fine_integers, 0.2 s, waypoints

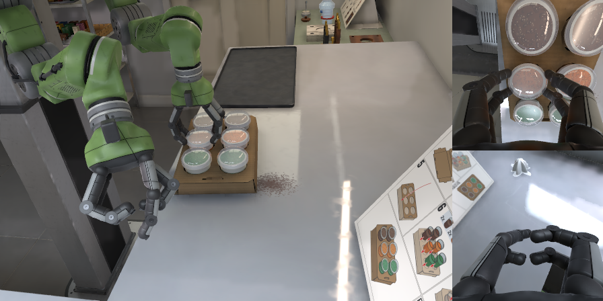R 410 -528 181, 35 -61 -71, -87 -50 0, 0, tips 0 0 147, 18 11 108, -18 11 108, -18 -11 108. L 379 -124 73, 0 0 -100, 100 9 0, 52, tips 19 34 146, 18 -34 146, -18 -34 146, -18 35 146. Base. Camera 618 -856 545, -20 80 -56, 98 17 -9
40970,-52831,18088,22491,-12988,9313,0,43,-5,14655,1842,1116,10841,-1842,1116,10817,-1842,-1127,10826,37866,-12405,7321,21166,23142,21,5209,1853,3442,14611,1842,-3367,14587,-1842,-3400,14629,-1842,3488,14625,0,0,0

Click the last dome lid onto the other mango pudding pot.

41039,-52871,18050,22492,-12985,9306,0,49,-9,14658,1842,1143,10863,-1842,1126,10841,-1842,-1136,10820,37826,-12274,6840,21180,23160,45,3581,1768,922,13906,1942,25,13479,-1742,102,13418,-1742,-28,13418,-2,-2,-2
